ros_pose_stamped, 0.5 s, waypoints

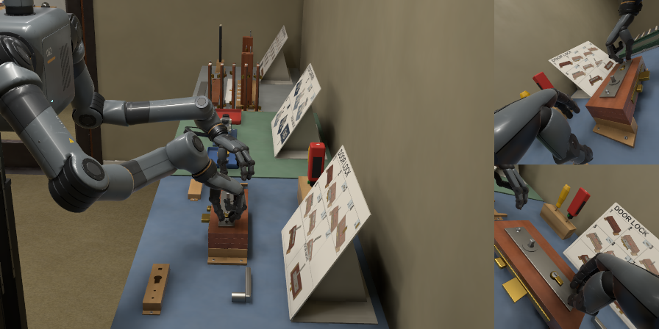R 533 -9 105, 0 0 -100, 96 27 1, 9, tips 17 34 124, 25 60 125, 6 58 125, -13 41 63. L 547 292 90, 18 -31 -93, -76 56 -33, 64, tips 17 -6 124, 27 -87 125, 6 -87 124, -13 -40 67. Base. Camera 586 -1481 826, 0 93 -37, 100 1 3
right_pose: {position: {x: 0.5327, y: -0.0085, z: 0.1053}, orientation: {x: 0.604, y: 0.797, z: 0.003, w: 0.001}}
right_gripper: {position: 0.0087}
right_thumb: {thumb_x: 0.0168, thumb_y: 0.0342, thumb_z: 0.1238}
right_index: {index_x: 0.0247, index_y: 0.0604, index_z: 0.1246}
right_middle: {middle_x: 0.0056, middle_y: 0.0584, middle_z: 0.1247}
right_ring: {ring_x: -0.0133, ring_y: 0.0412, ring_z: 0.0634}
left_pose: {position: {x: 0.5473, y: 0.2918, z: 0.0897}, orientation: {x: -0.430, y: 0.884, z: -0.183, w: 0.010}}
left_gripper: {position: 0.0642}
left_thumb: {thumb_x: 0.0168, thumb_y: -0.0062, thumb_z: 0.1236}
left_index: {index_x: 0.0272, index_y: -0.0868, index_z: 0.1247}
left_middle: {middle_x: 0.0056, middle_y: -0.0871, middle_z: 0.1243}
left_ring: {ring_x: -0.0131, ring_y: -0.0403, ring_z: 0.0670}
base: {forward: 0.0000, left: 0.0000, turn_left: 0.000}

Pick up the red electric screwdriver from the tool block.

right_pose: {position: {x: 0.5322, y: -0.0106, z: 0.1108}, orientation: {x: 0.604, y: 0.797, z: 0.003, w: 0.001}}
right_gripper: {position: 0.0161}
right_thumb: {thumb_x: 0.0168, thumb_y: 0.0305, thumb_z: 0.1238}
right_index: {index_x: 0.0246, index_y: 0.0632, index_z: 0.1247}
right_middle: {middle_x: 0.0056, middle_y: 0.0630, middle_z: 0.1248}
right_ring: {ring_x: -0.0131, ring_y: 0.0402, ring_z: 0.0663}
left_pose: {position: {x: 0.5508, y: 0.2910, z: 0.0956}, orientation: {x: -0.425, y: 0.887, z: -0.181, w: 0.016}}
left_gripper: {position: 0.0644}
left_thumb: {thumb_x: 0.0169, thumb_y: -0.0060, thumb_z: 0.1236}
left_index: {index_x: 0.0273, index_y: -0.0867, index_z: 0.1246}
left_middle: {middle_x: 0.0056, middle_y: -0.0875, middle_z: 0.1243}
left_ring: {ring_x: -0.0131, ring_y: -0.0402, ring_z: 0.0670}
